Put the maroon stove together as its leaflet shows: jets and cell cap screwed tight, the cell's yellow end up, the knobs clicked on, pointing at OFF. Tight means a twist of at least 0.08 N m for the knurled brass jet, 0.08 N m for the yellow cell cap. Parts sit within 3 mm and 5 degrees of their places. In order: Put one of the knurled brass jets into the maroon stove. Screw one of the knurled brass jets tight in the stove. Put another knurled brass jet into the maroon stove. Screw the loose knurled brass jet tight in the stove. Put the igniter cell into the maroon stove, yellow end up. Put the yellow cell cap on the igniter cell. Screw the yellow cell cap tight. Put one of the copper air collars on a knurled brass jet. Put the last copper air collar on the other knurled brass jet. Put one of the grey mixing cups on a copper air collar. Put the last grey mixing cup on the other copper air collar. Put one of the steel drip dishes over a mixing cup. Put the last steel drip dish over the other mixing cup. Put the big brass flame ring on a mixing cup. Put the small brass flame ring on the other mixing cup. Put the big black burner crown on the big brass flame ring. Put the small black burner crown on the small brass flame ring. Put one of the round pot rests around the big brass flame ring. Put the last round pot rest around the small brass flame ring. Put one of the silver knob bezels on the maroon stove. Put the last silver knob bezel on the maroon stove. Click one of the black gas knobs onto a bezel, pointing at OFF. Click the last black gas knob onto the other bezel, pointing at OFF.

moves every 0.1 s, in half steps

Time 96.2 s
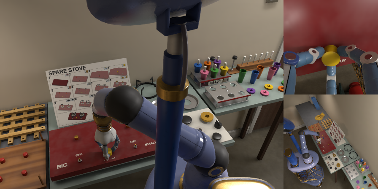C539 R461713424500600500585500447026t500479646i519510647m483511646e488597369

R502500501500500500500
Rm510493495
Rt500509496
R500500500t500507497i490494495m508495496
R500500500500498500500t500502499i497498499m503498499
R500500500500492500500t500499500i501500500m499500500
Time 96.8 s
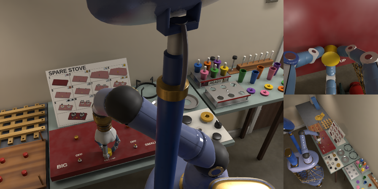C539 R461713424500600500585500447027t500478646i519510647m482511646e488597369

R500498500500468500500t500499500i501501500m499501500
R500498500500440500500t500498500i501501500m498501500
R500500500500410500500t500498500i502501500m498502500
R500498500499388502500t500495500i505503500m496503500
R502498501499378502500
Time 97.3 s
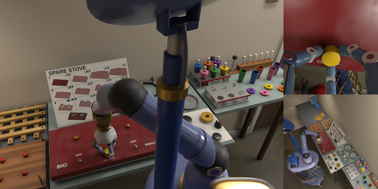C539 R461713424500600500600500506035t500474646i522513647m478513646e492594374

R502498501499376502500m497502500
R500498500499378502500m498501500
R500498500499378502500t500499500
R500498500499378502500
R500500500500378500500e518492527
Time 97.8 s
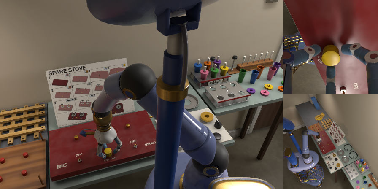C539 R461713424500600500539500592042t500471646i525515647m475515647e498590384

R500500500500378500500
R500500500499376502500
R500498500499378502500
R502498501500378500500
R500500500500378500500
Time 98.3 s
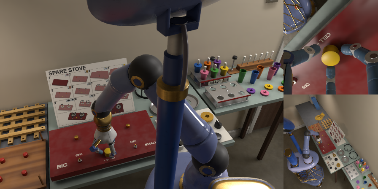C539 R461713424500600501435500576042t500471646i525515647m475515647e503588391

R500500500500378500500
R500498500500378500500
R500498500498378499500e516500527
R500500500498376499500
R500500500500378500500t500502500i496498499m502499500
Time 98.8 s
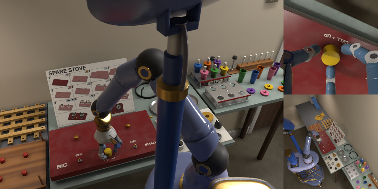C539 R461713424500600500403500474042t500471646i525515647m475515647e508588399

R502500501500382500500t500504500i494497499m504497500
R502500501500394500500t500504500
R500500500500432500500t500504500i496497500m504497500
Rt500504500i496498500m504498500
R501500498500522500500t500504500i501500500m504498500
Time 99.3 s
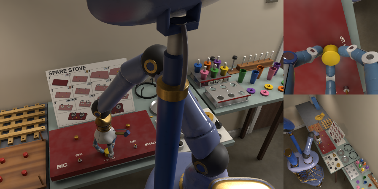C539 R461713424500600500445500416030t500476646i520512647m480511647e512588405

R500500500500558500500t500505500m505498500
R500500500500590500500t500502499i495497498m504497498
R500500500500612500500t500507496i488493495m510493494
R501500498500622500500t500513493i482490491m516489490e479498465
R500500500500624500500t500514494i482490491m517488490
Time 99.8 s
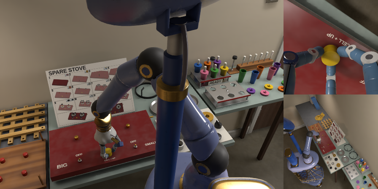C539 R461714424500600500402500482026t500478646i518510646m482511646e508588399

R500498500500624500500i483491492
R502498501500624500500m516489491
R502498501500622500500i484491492
R500498500500622500500m516489491e478502463
R500500500500622500500
